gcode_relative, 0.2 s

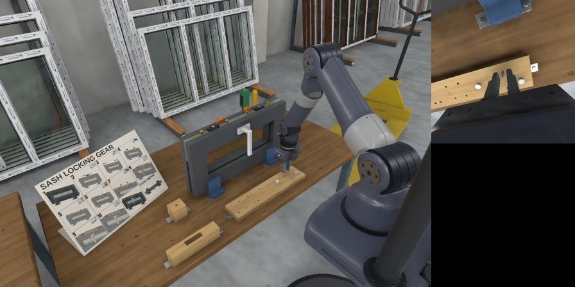R 489 -136 786, 0 0 -100, 1 -100 0, 18. Base. Camera -145 659 1629, 68 -46 -57, -59 -81 -6

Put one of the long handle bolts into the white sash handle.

G91 G1 X0.0 Y-0.7 Z-0.4 A0.0 B0.0 C0.0 S0.0
